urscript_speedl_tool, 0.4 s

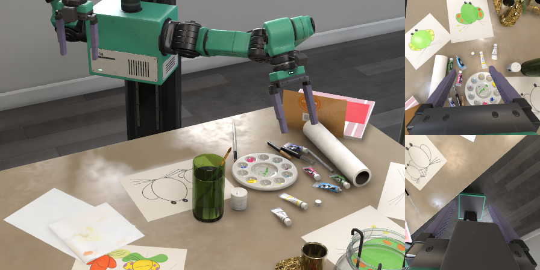R -315 691 1625, 0 100 0, -95 0 31, 80. L 246 798 1443, 25 87 -43, -86 0 -51, 80. Camera 1736, 1 50 87, 100 -1 0

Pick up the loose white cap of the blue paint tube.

speedl(in_tool([-0.022, 0.017, 0.070, -0.01, -0.01, -0.23]), a=5) # right
rq_move(49) # right
speedl(in_tool([0.009, 0.000, 0.083, 0.00, 0.00, 0.00]), a=5) # left
rq_move(86) # left
